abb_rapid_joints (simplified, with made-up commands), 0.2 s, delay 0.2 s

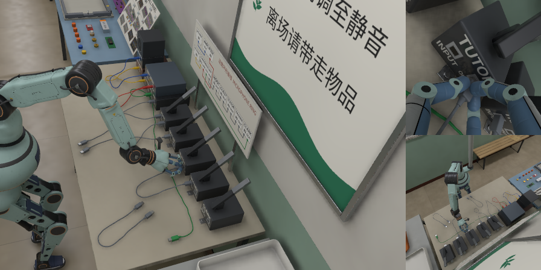R joints 31 48 99 -46 -41 85, 614 -273 48, 85 -1 -53, 26 -87 42, 5, tips 0 -14 146, 2 2 140, -13 8 146. Torso joints 258. Base. Camera 128 -1348 1358, 34 64 -69, 93 -36 13
MoveAbsJ [31.3,48.5,99.4,-45.7,-40.9,84.6], v10, fine, tool0;
g_MoveTo 5.4;
Set_thumb [0.0,-13.8,145.7];
Set_index [2.5,1.8,140.5];
Set_middle [-13.0,8.2,145.8];
Set_torso [257.7];
Set_base [0.0,0.0,0.0];

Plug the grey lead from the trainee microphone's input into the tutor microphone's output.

MoveAbsJ [30.5,49.7,96.3,-46.3,-39.4,86.2], v80, fine, tool0;
g_MoveTo 15.9;
Set_thumb [-1.0,10.8,130.9];
Set_index [-14.7,-8.8,126.0];
Set_middle [14.8,-13.6,122.1];
Set_base [0.1,0.0,0.0];
